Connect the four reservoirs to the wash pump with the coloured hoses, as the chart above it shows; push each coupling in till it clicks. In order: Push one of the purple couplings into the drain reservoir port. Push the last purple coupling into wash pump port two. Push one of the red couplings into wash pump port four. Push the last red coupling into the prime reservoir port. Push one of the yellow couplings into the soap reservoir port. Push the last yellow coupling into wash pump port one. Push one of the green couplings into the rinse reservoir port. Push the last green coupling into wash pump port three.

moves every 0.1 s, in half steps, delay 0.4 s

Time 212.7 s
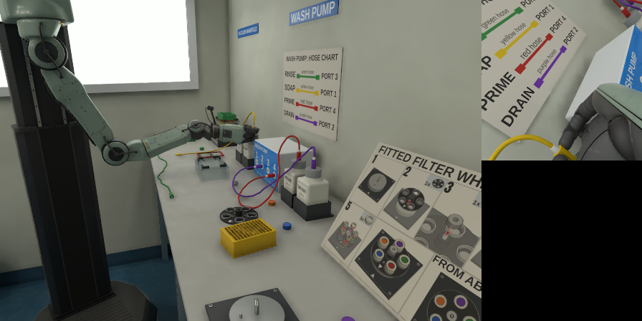C516 R516573610579509561561508421001t524541628i525569630m508554575r486552567e375583564

Rt501512495
Rt502518491i504483490r500499501
Rt502519490i504482489
Rt502519490i504481488
hold
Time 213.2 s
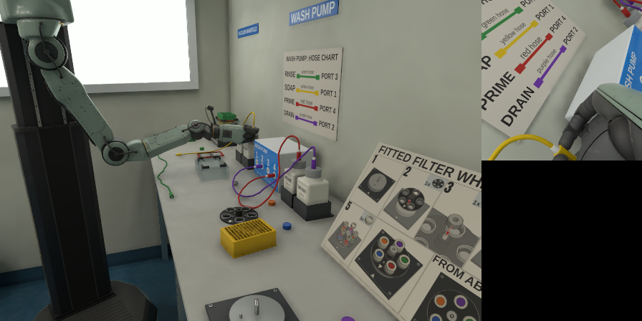C516 R516573610579509561561508421001t524541628i524568630m508554576r486552567e375583564

R498508501
R499512503
R498516501
R498522501
R498526504
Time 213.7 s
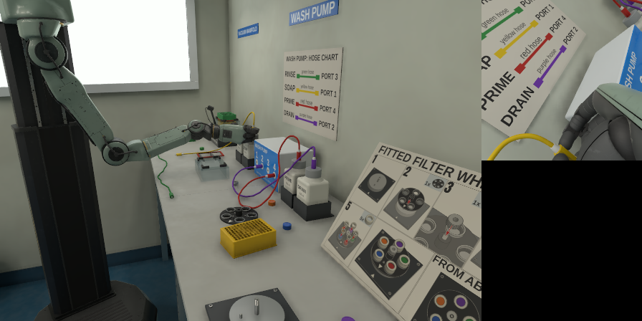C516 R516573610579509561561508421000t524542628i525568630m508554576r486551568e375583564

R499530506
R499532506
hold
hold
hold
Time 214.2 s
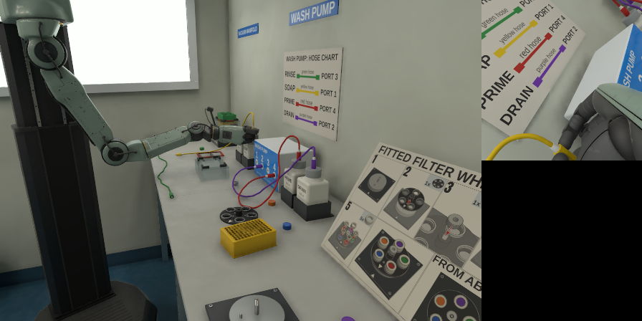C516 R516574610579508561561508421000t524542628i525568630m508554576r486551568e375583564

hold
R500516500
R500510500
R500504500500500500500
R500500500t501515493i502486492
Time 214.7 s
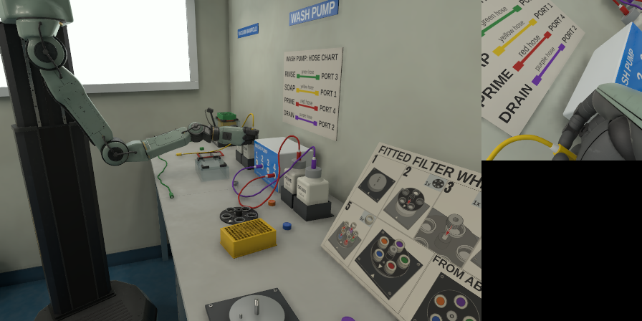C516 R516575611579508561561508421000t524542628i525568630m508554576r486551568e375583564

R501500497t501505498i501495498
R501500497t501500500i501500500
Rt501499500i501500500
Ri500501500
Rt501500499
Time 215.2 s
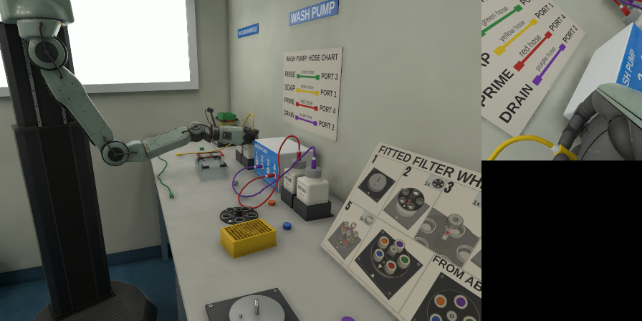C516 R516574611578509561561507421000t523542628i525568630m508554576r486551568e375583564

Rt501498499i500503499
Rt500494500i499508499m500499504r500499503
Rt499493501i498508500m500499508r500499506
Rt498495501i498505501m500498509r500499506
Rt499500501m500500507r500499507
R495500496t499502500m500500507r500499506
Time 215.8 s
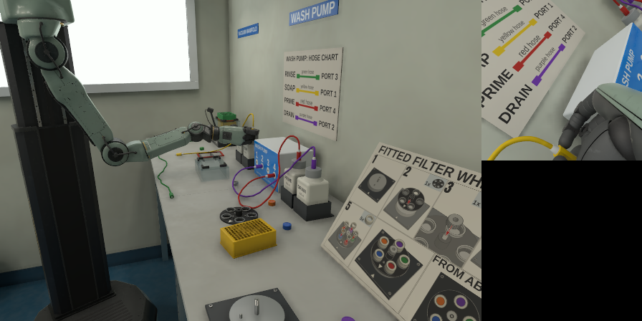C516 R516574610579509561561508421007t524537628i525573630m508553577r486551569e375583564

R488498493r500499504
R476496485m500501504r500499502
R462492477499498498500m500501501
R446488471496494498500
R434484468493490497500
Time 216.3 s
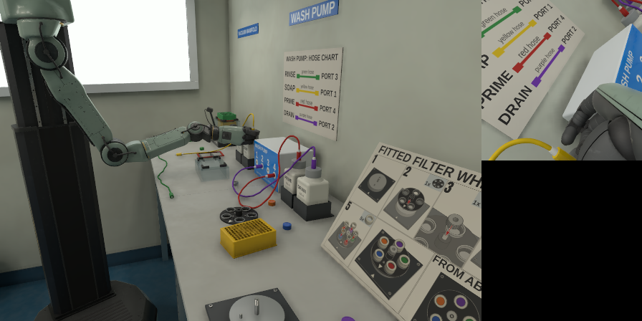C516 R515574610579509561561508421012t522534629i523578631m508552588r487549578e374583564

R436488475488486496500
R445490485484480494500
R450492489484478494500
R456494495484478494500
R463498502483478492500
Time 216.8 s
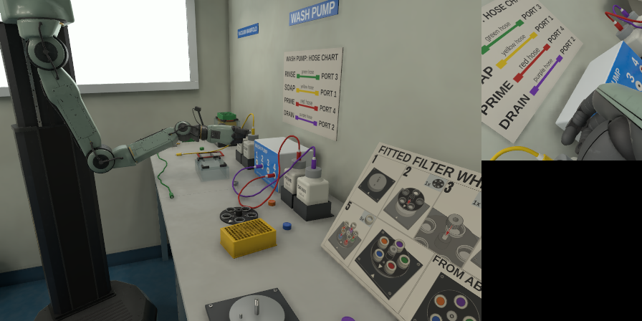C516 R500571603574511566566502425011t522535629i523578631m508553590r487548579e360589556

R469500503481478493500
R469500503482478495500
R468502509482476495500
R468502516481474493500
R468504521481474493500
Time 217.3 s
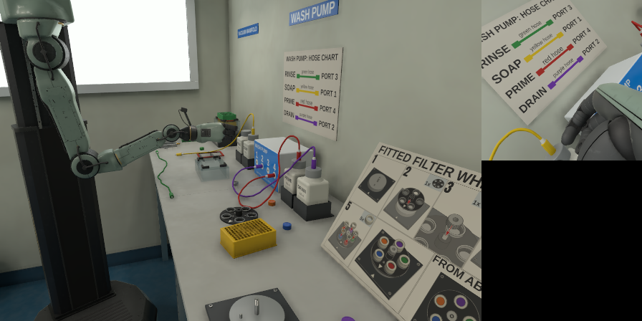C516 R489570602562518577579488439011t522535629i523578631m508553590r487548579e351591551

R468504521481474493500
R465508527476470492500
R461510535472464490500
R456512543469460489500
R454514551465456489500
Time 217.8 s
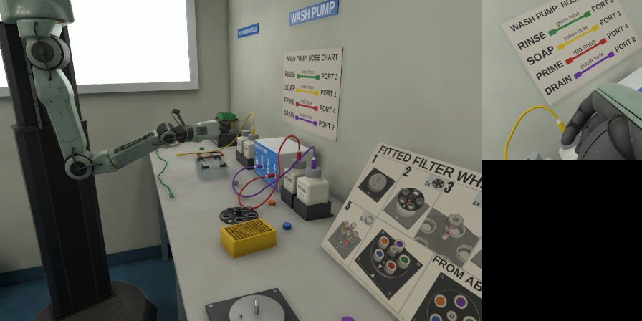C516 R479571606545529584589475462011t522535629i523578631m508553590r487548579e347592549

R451516557462452489500
R451518560462450489500
R452518562462450489500
R452518562462450489500
R451520560462452489500
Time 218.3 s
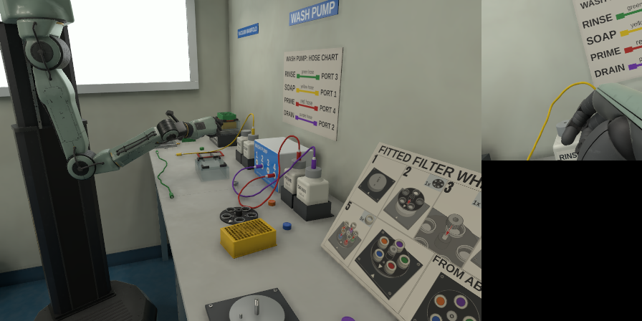C516 R466576617518551584592461504011t522535629i523578631m508553590r487548579e350592549

R451522560460452490500
R450522563459450488500
R448524564459450488500
R450528563462452489500
R452534562462454489500
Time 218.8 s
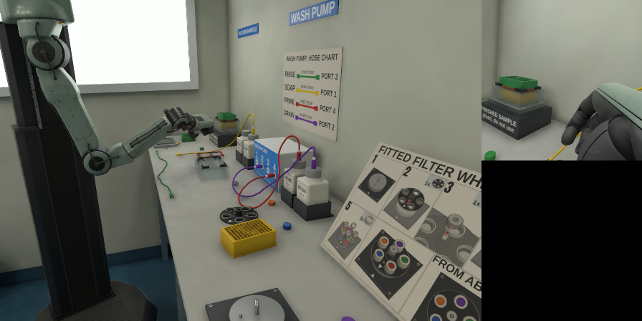C516 R450583635490580559570463562011t522535629i523578631m508553590r487548579e365588556

R451540557465456489500
R456542550470464491500
R463540543478472492500
R473532529488484496500
R484522515494494499500
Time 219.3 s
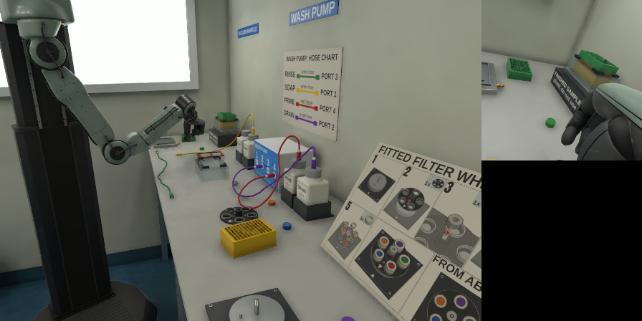C516 R437591649482595524534484593011t522535629i523578631m508553590r487548579e375583567

R493510507497498499500
hold
hold
hold
hold
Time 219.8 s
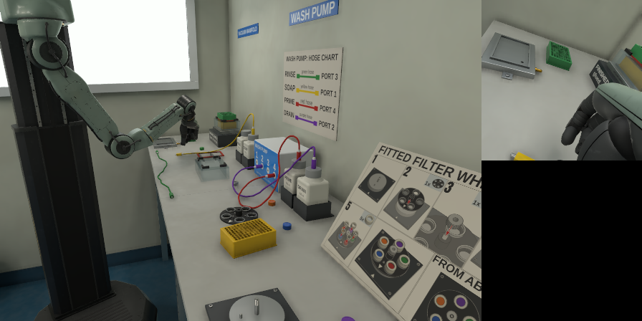C516 R430600656483598506516497599011t522535629i523578631m508553590r487548579e376580575

hold
hold
R502500499
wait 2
R494506502
R488514503502498499500
R480528506502496499500
R475542506500496500500
R475550506500496500500
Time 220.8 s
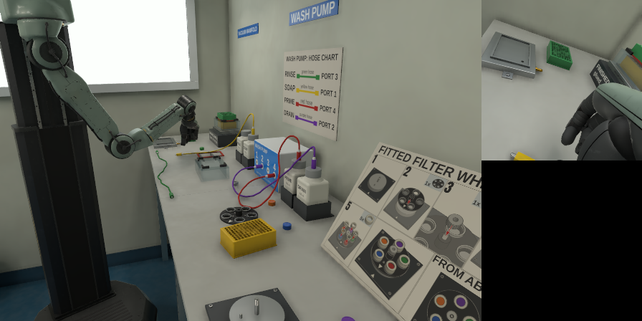C516 R430601657483598505516497599011t522535629i523578631m508553590r487548579e376580576

R481548503502496499500
R489540502
R496532500
R498520501
R498510501
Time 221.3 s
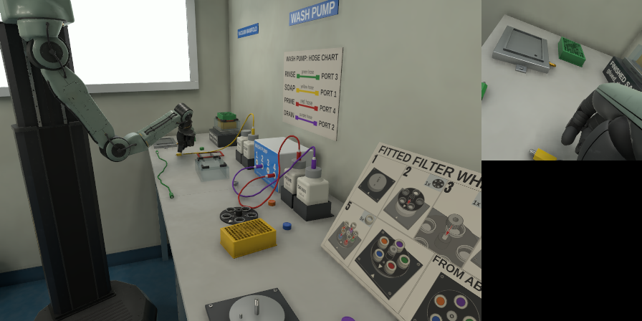C516 R424611658483598505513497599011t522535629i523578631m508553590r487548579e371582574

hold
hold
R500504500t500501501i500498500
Rt500504501i501495500
Ri501495500
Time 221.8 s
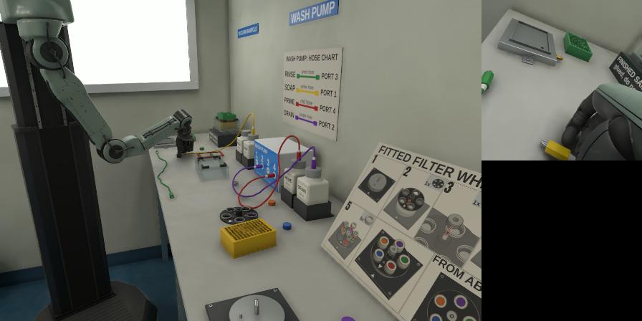C516 R423616658484599506512496599011t522535628i523578631m508553590r487548579e369583572

Ri501495500
Ri500495500
Rt500502501i500495500
Ri501495500
Rt500500499i500498498m500500499
Rt500504497i501494496m500500497r500500498
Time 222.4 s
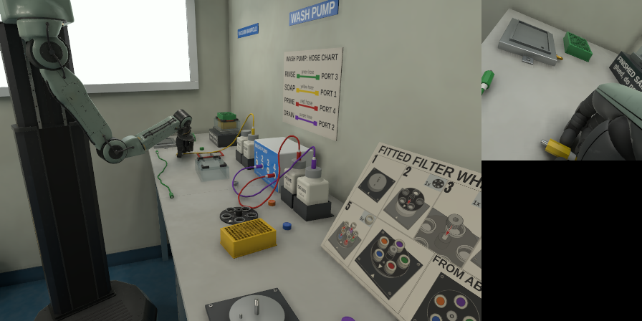C516 R423616658484599506512496599004t522539628i524572631m508553590r487548579e369583572

Rt501508496i502491494m500499496r500500496
Rt501510496i502490495m500500496
R500502500t501510497i502490495m500500496r500500496
Rt501510497m500500496r500500497
Ri502490495m500500496r500500497
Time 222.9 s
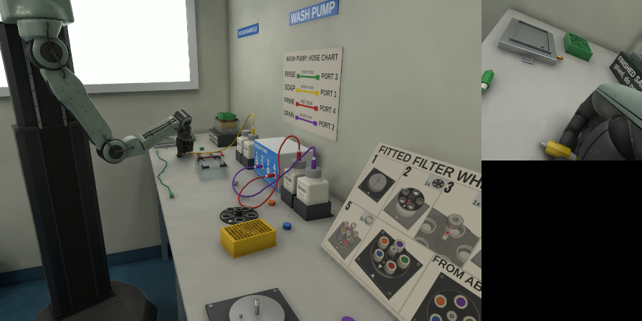C516 R423617658484599506512496599002t522540627i525568630m508553587r487548577e369584572

Rm500500496r500501497
R500500500
R500488500503500498500m500500496r500501497
R501472497506502494500t501508498i500491496r500501497
R502446492510506489500t502504499i500494497m500501497
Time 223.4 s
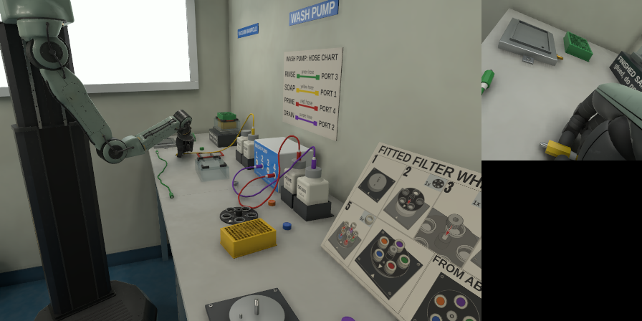C516 R423617658484599506512496599000t522541627i526568630m508553582r487548573e369584572

R503424486510512486500t502503500i500495498m500501498r500501498
R507408481510522486500t502504499i501494497r500502499
R511400476510530489500t501505498i501493496
R513402472510538494500t501507497i501492495
R517406470511542498500t501508497i502491495
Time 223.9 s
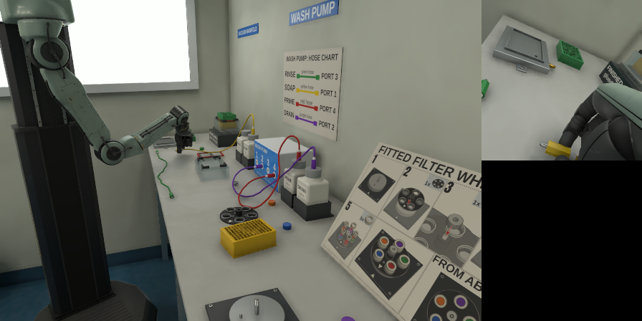C516 R424606657492599513516489598002t522540628i525568631m508554576r487550568e366585570

R521416465512544500500t501509497i502490495
R525426458513544501500t501510496i502489494
R530438450512544504500t502510496
R532450446510542505500t502511496i502488494
R535464444510542508500
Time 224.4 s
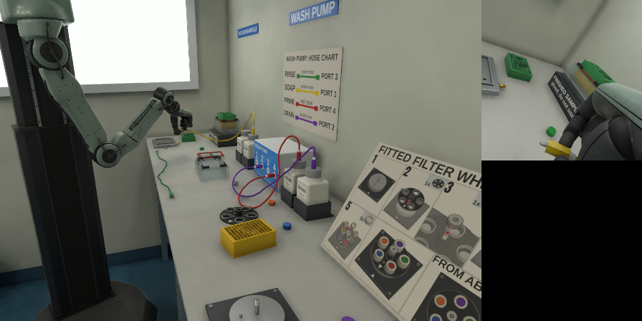C516 R429579650504597524549477584001t522540627i525568631m508554576r487552567e364586568

R536476441511544510500
R536486438509544511500
R538492437509542511500
R538498437510542512500
R538502437510544512500
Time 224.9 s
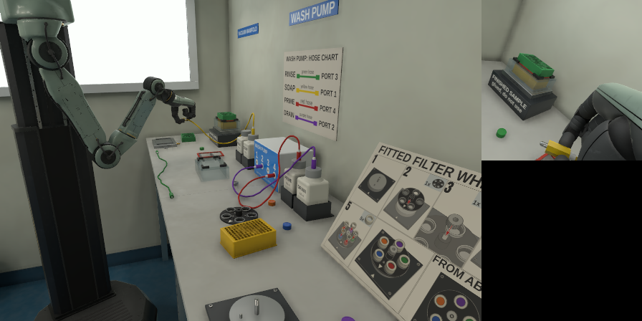C516 R437567637510594532577473558001t522541628i524567631m508554576r487552567e364587566

R538504437509544513500
R538504437509544511500
R538504437509544511500
R536504438511544510500
R536504438511542510500
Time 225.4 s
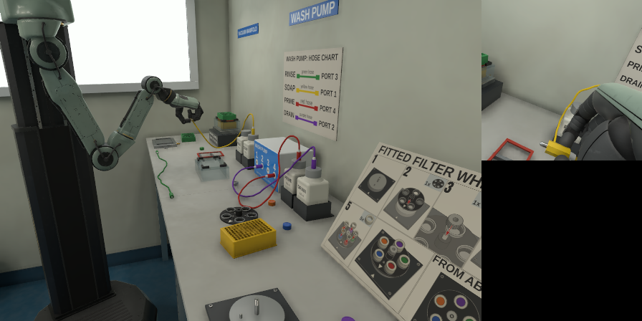C516 R448566618513592537597480516001t522541628i524567631m508554576r487552567e365587562

R538508437511544510500
R539508439510544508500
R539510442510544508500
R540514443510544508500
R541518445508544509500
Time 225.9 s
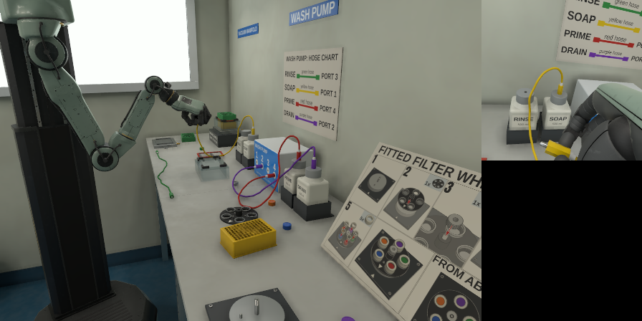C516 R458567601521589541596490474001t522541628i524567631m508554576r487552567e366587559

R542524447508544509500
R544528450506544510500
R546536454505544511500
R548542460503544512500
R549550466500544514500
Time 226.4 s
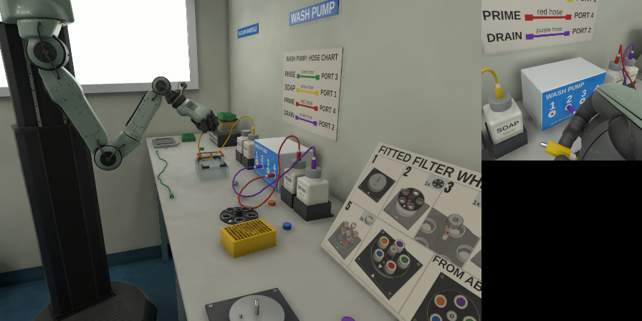C516 R469570587529587540580501440001t522541628i524567631m508554576r487552567e370586559

R552554474497542514500
R555554481495534518500
R555552486492526522500
R554548491491520523500
R552544500488512522500
